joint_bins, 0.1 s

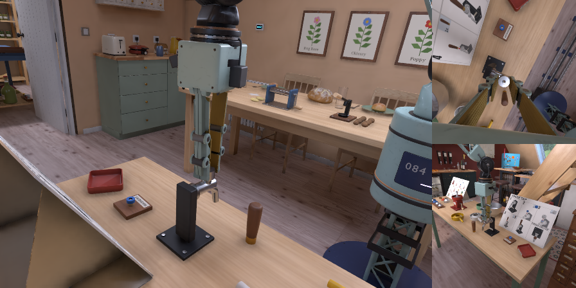R joints 21 46 90 0 45 -127, 830 -310 164, 0 0 -100, -96 -27 0, 33. Torso joints 156. Camera 1210 48 421, -69 -62 -37, -68 73 7

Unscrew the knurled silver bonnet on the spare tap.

128 128 128 128 128 128 65 128
